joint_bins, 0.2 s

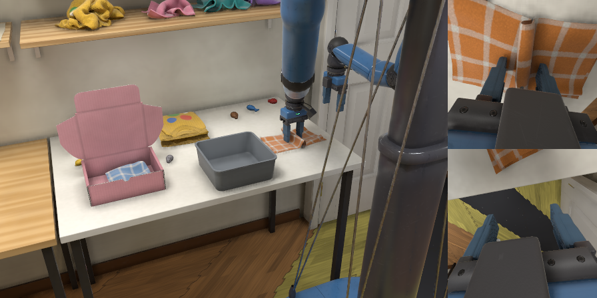R joints -3 10 89 0 -99 -87, 498 -192 903, 0 0 -100, 100 0 0, 81. L joints -30 24 49 0 -73 34, 496 -20 799, 1 0 -100, 8 -100 0, 46. Torso joints 802. Base. Camera -831 763 1584, 82 -31 -48, -37 -93 -3

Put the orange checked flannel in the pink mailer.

128 128 128 128 128 128 219 128 128 127 128 128 128 118 128 128 128 128
